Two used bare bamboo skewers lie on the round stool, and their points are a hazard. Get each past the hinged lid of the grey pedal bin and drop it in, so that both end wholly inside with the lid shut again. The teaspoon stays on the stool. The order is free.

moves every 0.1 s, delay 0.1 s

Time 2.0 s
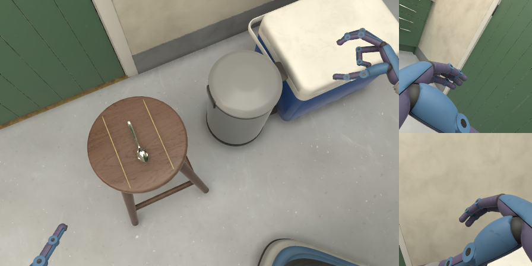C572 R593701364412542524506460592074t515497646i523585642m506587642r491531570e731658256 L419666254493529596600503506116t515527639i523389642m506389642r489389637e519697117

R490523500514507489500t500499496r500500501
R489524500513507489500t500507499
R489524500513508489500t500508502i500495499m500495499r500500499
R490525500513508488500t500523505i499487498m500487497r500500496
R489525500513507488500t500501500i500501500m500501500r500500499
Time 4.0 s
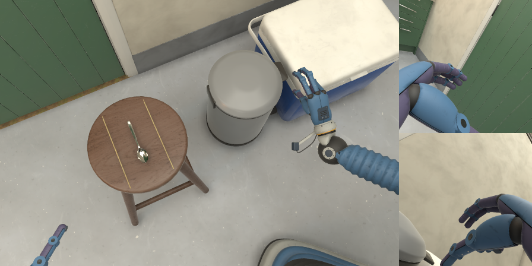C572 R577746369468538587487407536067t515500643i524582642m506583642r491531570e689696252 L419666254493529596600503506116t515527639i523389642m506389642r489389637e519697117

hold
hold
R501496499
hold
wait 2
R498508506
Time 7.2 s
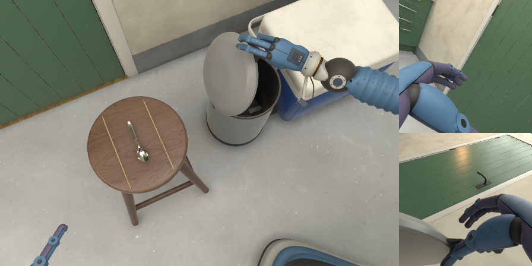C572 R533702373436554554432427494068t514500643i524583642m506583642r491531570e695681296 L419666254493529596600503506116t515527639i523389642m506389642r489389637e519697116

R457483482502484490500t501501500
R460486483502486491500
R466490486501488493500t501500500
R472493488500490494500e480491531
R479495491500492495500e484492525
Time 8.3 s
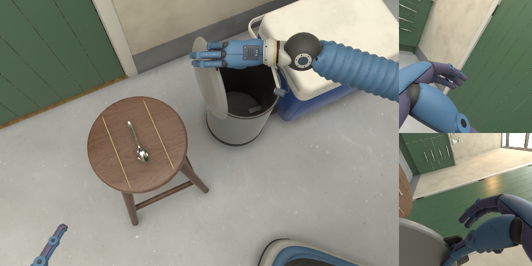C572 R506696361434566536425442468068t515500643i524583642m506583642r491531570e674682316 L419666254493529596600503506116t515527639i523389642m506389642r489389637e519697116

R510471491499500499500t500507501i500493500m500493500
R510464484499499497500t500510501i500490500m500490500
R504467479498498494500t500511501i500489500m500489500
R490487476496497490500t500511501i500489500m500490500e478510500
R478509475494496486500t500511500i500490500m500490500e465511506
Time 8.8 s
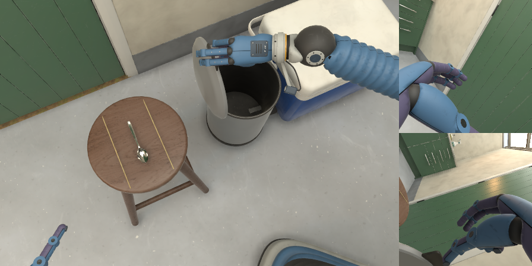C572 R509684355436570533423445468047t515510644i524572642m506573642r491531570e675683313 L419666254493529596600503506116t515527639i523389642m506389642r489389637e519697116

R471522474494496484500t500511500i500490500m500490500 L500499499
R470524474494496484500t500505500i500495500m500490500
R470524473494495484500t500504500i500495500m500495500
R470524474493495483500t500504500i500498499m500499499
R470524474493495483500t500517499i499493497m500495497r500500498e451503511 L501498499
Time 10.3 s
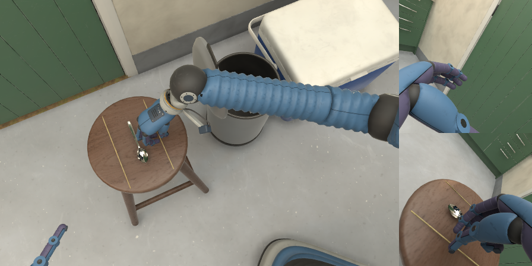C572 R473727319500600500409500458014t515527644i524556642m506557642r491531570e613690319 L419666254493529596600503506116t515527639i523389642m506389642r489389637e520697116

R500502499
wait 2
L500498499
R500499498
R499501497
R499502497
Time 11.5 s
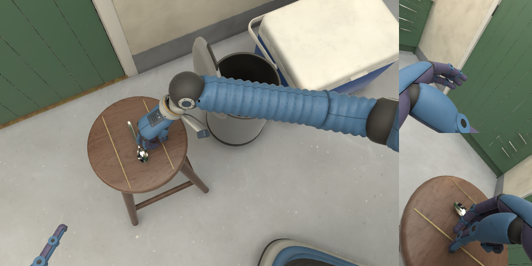C572 R472732319500600500409500458014t515527644i524556642m506557642r491531570e613691317 L419666254493529596600503506116t515527639i523389642m506389642r489389637e519697116

R500502499
R500502499
R501498499
hold
R500498500t500499500
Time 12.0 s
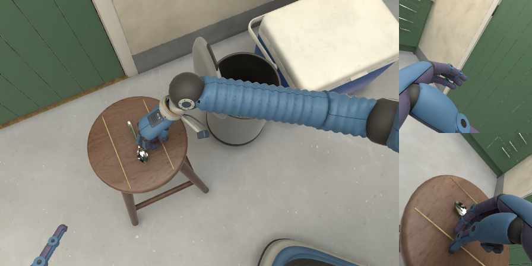C572 R472733318500600500409500458014t515527644i524556642m506557642r491531570e613691317 L419666254493529596600503506116t515527639i523389642m506389642r489389637e519697116

hold
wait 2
R501500499t500502500i500497500m500498500
R501502499501500500500t500505500i500495500m500495500
Ri500494500
Rt500505500i499495500m500495500
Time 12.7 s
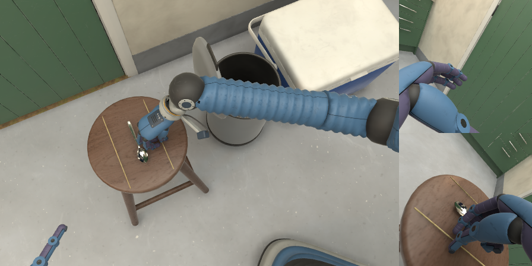C572 R472733318500600500409500458010t515528644i524553642m506553642r491531570e613691317 L419666254493529596600503506116t515527639i523389642m506389642r489389637e519697116

Rt500505500i499494500m500495500
Ri500495500m500495500
Rt500505500i500496500m500495500
hold
hold
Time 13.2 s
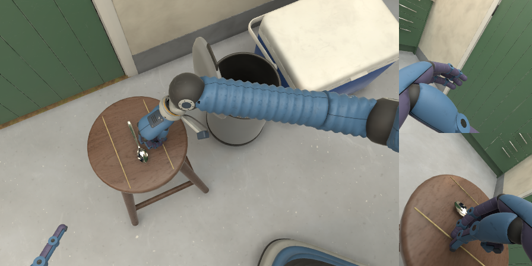C572 R472733318500600500409500458000t515531644i524546642m506546642r491531570e613691317 L419666254493529596600503506116t515527639i523389642m506389642r489389637e519697116

Rt500504499
hold
Rt500505499
Rt500501500m500499499
Rt501504500i499498499m500497498r500500498
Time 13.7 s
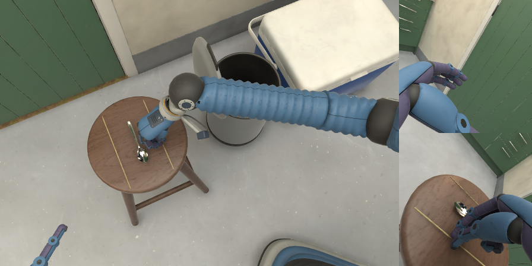C572 R472733318500600500409500458000t515534644i524545642m506545643r491531570e613691317 L419666254493529596600503506116t515527639i523389642m506389642r489389637e519697116

R501502498r500500496
R504502492m500498499
R508501485i500499500r500501497
R511501478
R512501475r500501498
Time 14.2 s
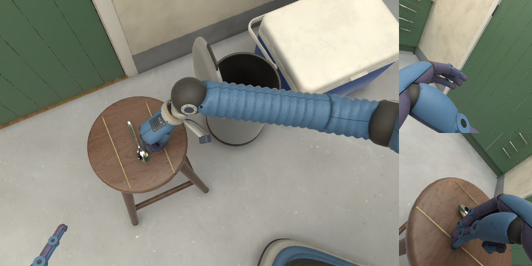C572 R474733315500600501409500459000t514534644i523544642m506545642r491532566e614692317 L419666254493529596600503506116t515527639i523389642m506389642r489389637e519697116

R512501474
R512501474
R511501477
R509502482
R506502489
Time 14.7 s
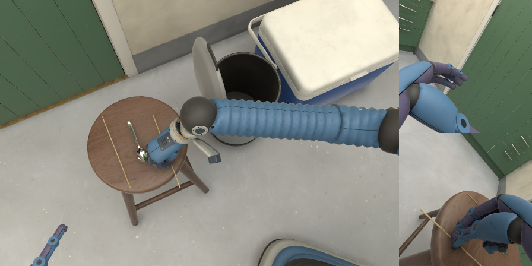C572 R479733303499600501409500458000t514534644i523544642m506545642r491533564e620695313 L419666254493529596600503506116t515527639i523389642m506389642r489389637e519697116

hold
hold
hold
R501500498t501502500m500499500
R501499498t500501500m500499500
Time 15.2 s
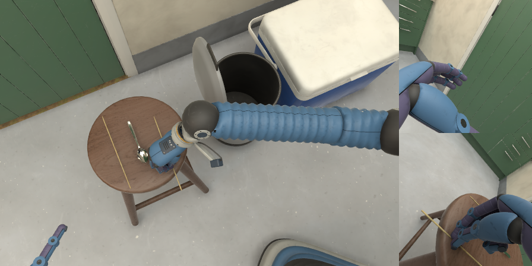C572 R480733302500600501409500458000t514534644i523544642m506545642r491533564e621695312 L419666254493529596600503506116t515527639i523389642m506389642r489389637e519697116

R502498497t500499500i500501500m500501500
R503496494t500499500
R507495486499501502500t500498500i500501499m500502499
R512494478497503505500t500498500i500503500m500503500r500500501
R514498475497504507500t500494500i500508500m500508500r500499503
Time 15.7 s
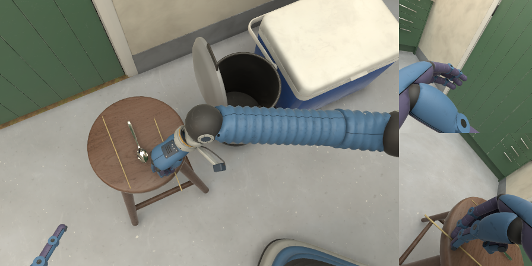C572 R482732298498600499409498459000t514533644i523546641m506547642r491533564e623696311 L419666254493529596600503506116t515527639i523389642m506389642r489389637e519697116

R513501476498503506500t501492501i500510501m500509501r500499504e522511478
R508506485499502504500t501494500m500507500r500499504
R503509494t500498500
R501507499r500500502
hold
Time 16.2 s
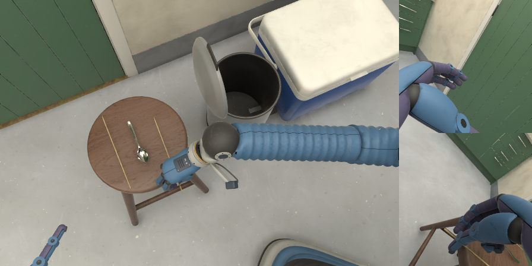C572 R486735290490599497407490463014t515527644i523556642m506556642r491531570e632700303 L419666254493529596600503506116t515527639i523389642m506389642r489389637e519697116

hold
hold
R499498498t500504500i500496500m500497500
R498497498500499500500t500505500i500495500m500495500
R498497499t500505500i500495500
Rt500504499i500495500m500495500
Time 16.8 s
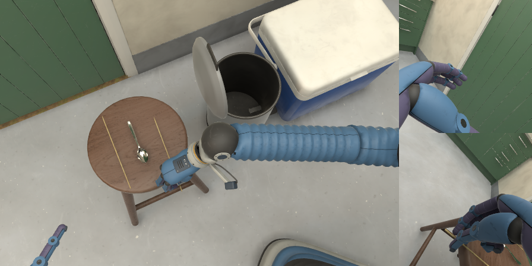C572 R485735289490599497408490463006t514531644i523552642m506553642r491532570e632700303 L419666254493529596600503506116t515527639i523389642m506389642r489389637e519697116

R500499499t500504499i500495500m500495500
Rt500504499i500495499m500495500
Rt500502500i500498499m500499499
Rr500500498
Rr500500497
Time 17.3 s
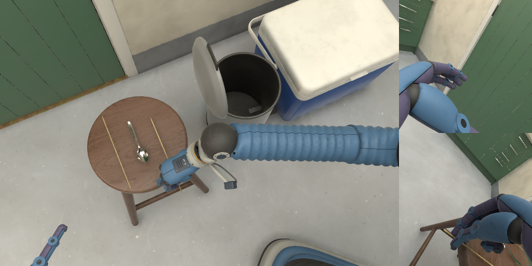C572 R485735289490599497408490463001t514533644i524549643m506550642r491532570e632700303 L419666254493529596600503506116t515527639i523389642m506389642r489389637e519697116

Rt501502500
R501496499r500501498
R501485499
R501471500
R505458501499501500500
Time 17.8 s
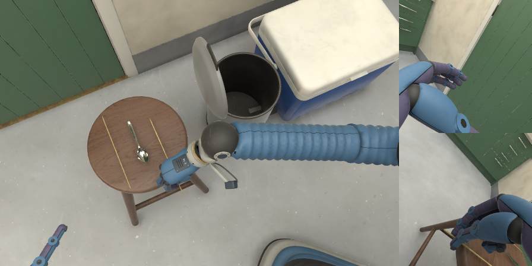C572 R485731289490599497408490463001t515533644i524549643m506550642r491532567e632700304 L419666254493529596600503506116t515527639i523389642m506389642r489389637e519697116

R512451503497501500500
R521450506495503500500e512494510
R530453507493504500500e521494507
R535456508493505500500e527493507
R536456509493505500500e528492509
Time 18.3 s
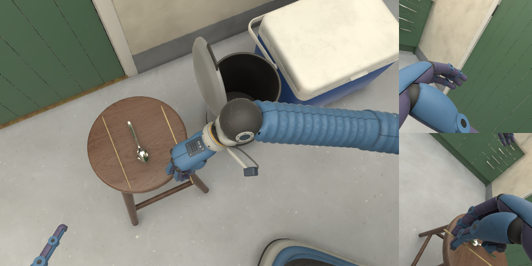C572 R496708292489599489406486468001t515533644i524549643m506550642r491533567e637696309 L419666254493529596600503506116t515527639i523389642m506389642r489389637e519697116

R536457509492505500500
R536458509492505500500
R536457510492506500500
R537458511492506500500e528491502
R538461514491506501500e530492499
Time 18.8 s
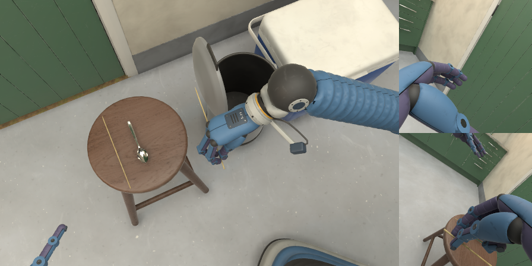C572 R514685296486596477404482480001t515533644i524549643m506550642r491533567e652691313 L419666254493529596600503506116t515527639i523389642m506389642r489389637e519697116

R540466519489506501500e533492496
R539477528487508500500e536494490
R537489537487509500500e535496482
R530507542487509501500e530500477
R522523544488508501500e521504477
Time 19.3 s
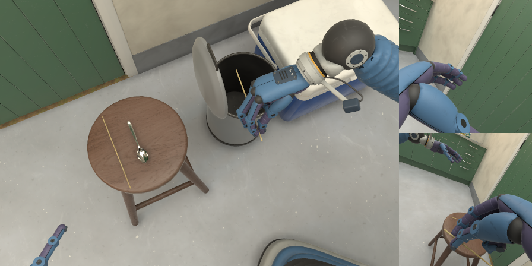C572 R534673310480589460403477498001t515533644i524549643m506550642r491533567e670688309 L419666254493529596600503506116t515527639i523389642m506389642r489389637e519697116

R514534543489507500500e511506480
R508538541491507500500e503507484
R504541538492506500500
R503542536493505501500
R503541537494505501500
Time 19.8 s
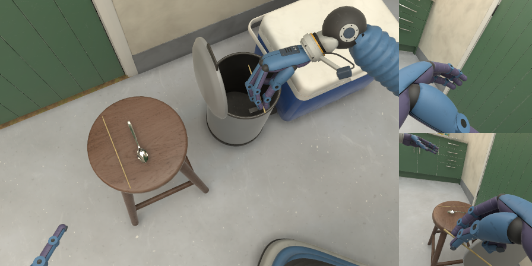C572 R539692331474580446404478514001t515533644i524549643m506550642r491533567e676691299 L419666254493529596600503506116t515527639i523389642m506389642r489389637e519697116

R503542537494506500500
R502542536493506500500
R502543534493505500500e482509497
R501545531494505501500
R499547527494505501500
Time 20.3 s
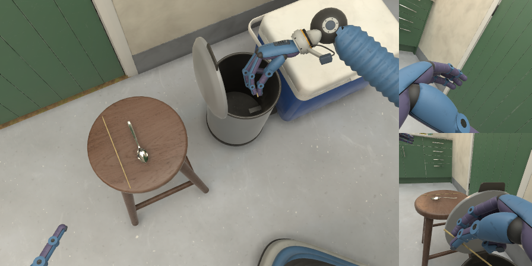C572 R540715350467572439406479526001t515533644i524549643m506550642r491533567e670694297 L419666254493529596600503506116t515527639i523389642m506389642r489389637e519697116

R498550522494505500500
R497550518495505500500
R497547513496504500500
R497542509496503500500
R497534506497503500500
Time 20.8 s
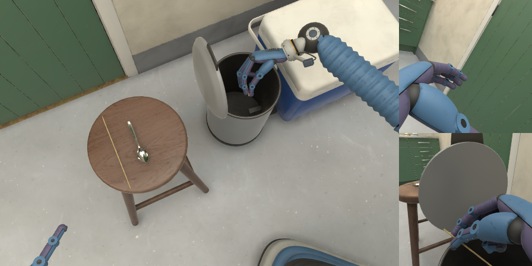C572 R538741360461564434408482535001t515533644i524549643m506550642r491533567e659699296 L419666254493529596600503506116t515527639i523389642m506389642r489389637e519697116

R498525505498503500500
R498512503
hold
hold
R501498499
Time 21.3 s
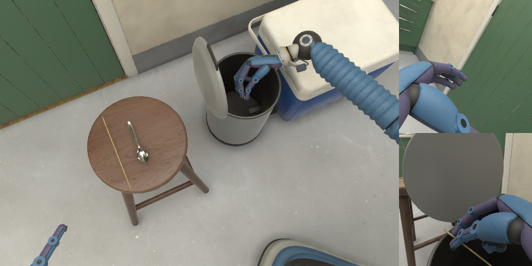C572 R537751362459562433409483539001t515533644i524549643m506550642r491533567e653700296 L419666254493529596600503506116t515527639i523389642m506389642r489389637e519697116

hold
hold
Rt500501500i500499500
Rt499500500i500499500m500499500
Rt500499500i500501500m500501500
hold
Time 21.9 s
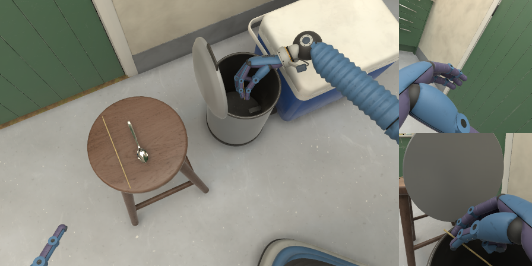C572 R537751362459562433409483539002t514532644i524549643m506550642r491533567e653700295 L419666254493529596600503506116t515527639i523389642m506389642r489389637e519697116

Rt500499500i500502500m500502500
Rt500498500i500502500m500502500
Rt500494501i500506500m500505500r500500501
Rt500493501i500507500m500506500r500499503
Rt500495500
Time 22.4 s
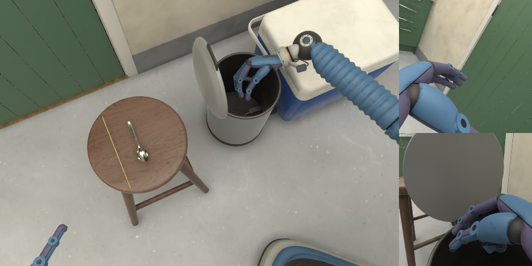C572 R537751362459562433409483539011t515528644i524554643m506554642r491532567e653700295 L419666254493529596600503506116t515527639i523389642m506389642r489389637e519697116

Rr500499502
Rr500500501
hold
Ri499500499
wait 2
R501482502t500503500i500499500m500499499
R503466503r500500498
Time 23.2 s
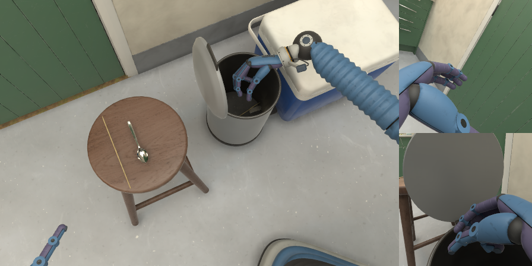C572 R537751362459562433409483539017t515526644i523558642m506558642r491532570e653700295 L419666254493529596600503506116t515527639i523389642m506389642r489389637e519697116

R503454500502499500500t500501500i500501500m500499500r500500501
R501449494502498499500t500499500i500499500r500500501
R498446487503497499500
R496448481503497500500i500499500
R494450475504497500500
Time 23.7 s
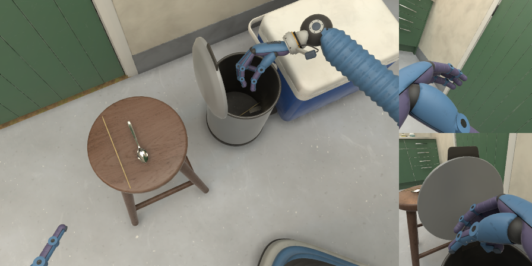C572 R537729360462565434408483536014t515527644i523556642m506557642r491532571e661697298 L419666254493529596600503506116t515527639i523389642m506389642r489389637e519697116

R493452471504496500500
R492453469505495500500
R492454469505496499500
R491454469504496499500e503496506
R491454468504496500500
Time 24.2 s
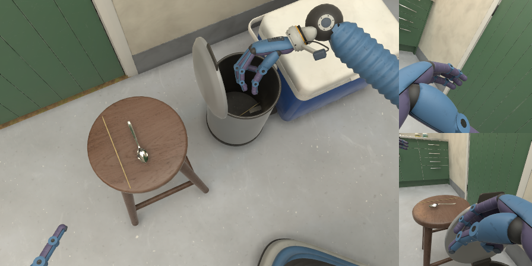C572 R534705346467571438406481528014t515527644i523556642m506557642r491532571e668693300 L419666254493529596600503506116t515527639i523389642m506389642r489389637e519697116

R488456467506495500500
R484458466507494499500
R477463466508493498500
R470469466509492499500e473495525
R462480468510491499500e464497525
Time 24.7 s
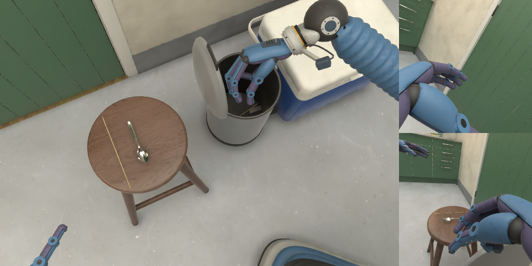C572 R526684329474579444403480517014t515527644i523556642m506557642r491532571e666690308 L419666254493529596600503506116t515527639i523389642m506389642r489389637e519697116

R456492471511491498500e457497525
R452503476512491498500e454498522
R452512481512491499500e453499516
R453519486511492499500e454501510
R454523488510493499500
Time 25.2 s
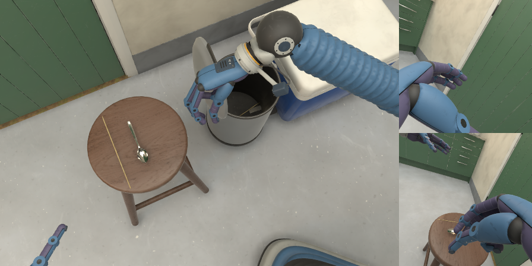C572 R504683316486590458402483496014t515527644i523556642m506557642r491532571e644688320 L419666254493529596600503506116t515527639i523389642m506389642r489389637e519697116

R454526489510493499500
R454526490510493499500
R455526490510493499500
R455526490510492499500
R455527490510492499500e454501492
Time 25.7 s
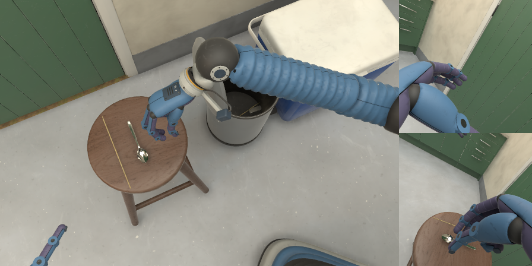C572 R480697311493596473403488480014t515527644i523556642m506557642r491532571e620688322 L419666254493529596600503506116t515527639i523389642m506389642r489389637e519697116

R455527490510493499500e454501489
R455527490510493500500
R456527490510493500500
R459529491510493499500
R464531491509494499500
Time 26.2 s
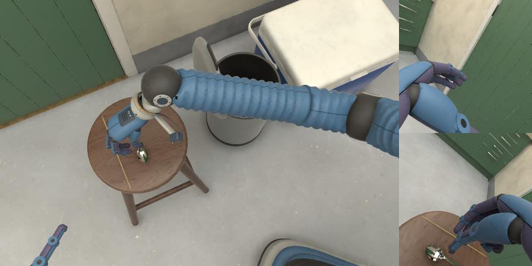C572 R456713308499599490406495465014t515527644i523556642m506557642r491532571e596687318 L419666254493529596600503506116t515527639i523389642m506389642r489389637e520697116

R473532494506496500500
R483530496504497500500
R491525497
R496518498
R500510499501500501500
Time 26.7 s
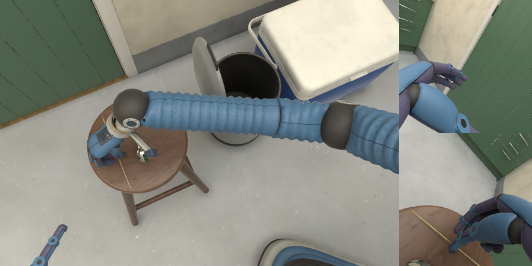C572 R443729305501600500409501458014t515527644i523556642m506557642r491532571e584687313 L419666254493529596600503506116t515527639i523389642m506389642r489389637e520697116

hold
hold
hold
R500502499t500502500i500499500m500499500
R500506499t500505499i500496500m500495500
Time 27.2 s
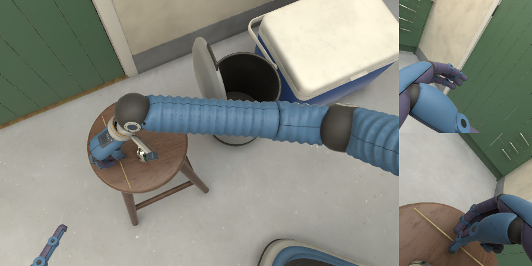C572 R443732305500600500409500458014t515527644i523556642m506557642r491532571e584687312 L419666253493529596600503506116t515527639i523389642m506389642r489389637e520697116

R500505498
Rt500505499i500496500m500495500
Rt500505499i500496500m500495500
Rt500505499i500496500m500495500
Rt500504499i500496500m500495500
